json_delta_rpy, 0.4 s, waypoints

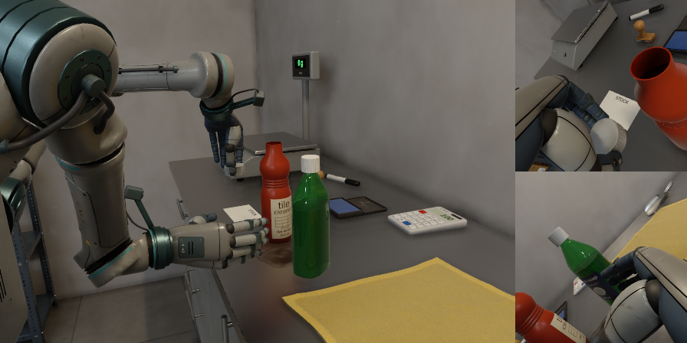R 463 162 112, 67 74 -12, 74 -67 0, 89, tips 15 -5 122, 21 99 120, 4 100 123, -13 100 120, -28 99 100. L 502 331 171, 1 0 -100, -38 -93 0, 37, tips 15 -20 122, 21 -72 123, 4 -71 123, -12 -64 119, -27 -67 108. Camera 331 -469 374, 26 93 -26, 96 -28 -5

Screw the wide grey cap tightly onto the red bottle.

{"right": {"position": {"x": 35.9, "y": 52.1, "z": 0.0}, "rotation": {"roll": 0.0, "pitch": 0.0, "yaw": 3.0}, "grip": 0.97, "thumb": {"thumb_x": -0.2, "thumb_y": -0.7, "thumb_z": 0.1}, "index": {"index_x": -0.1, "index_y": 0.7, "index_z": -0.2}, "middle": {"middle_x": 0.1, "middle_y": 0.2, "middle_z": 0.0}, "ring": {"ring_x": 0.1, "ring_y": 0.0, "ring_z": 0.0}, "little": {"little_x": 0.0, "little_y": 1.0, "little_z": -0.8}}, "left": {"position": {"x": 19.1, "y": -5.5, "z": 90.0}, "rotation": {"roll": 0.1, "pitch": 0.5, "yaw": 5.6}, "grip": 0.24, "thumb": {"thumb_x": 0.7, "thumb_y": -8.8, "thumb_z": -1.5}, "index": {"index_x": 0.0, "index_y": 6.0, "index_z": -1.0}, "middle": {"middle_x": -0.4, "middle_y": 3.3, "middle_z": -0.5}, "ring": {"ring_x": 0.0, "ring_y": -0.6, "ring_z": 0.0}, "little": {"little_x": -0.1, "little_y": -0.5, "little_z": 0.0}}}
